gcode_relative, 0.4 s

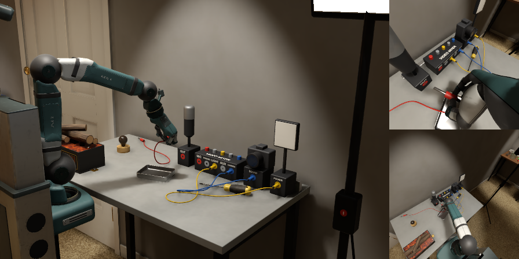R 467 -97 138, 25 51 -82, 22 -86 -46, 1, tips 18 35 106, 19 57 107, 7 45 63. Camera -636 -1294 669, 70 66 -28, 69 -73 1

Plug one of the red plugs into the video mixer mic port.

G91 G1 X18.2 Y-51.5 Z-60.2 A3.2 B3.3 C-11.2 S0.0
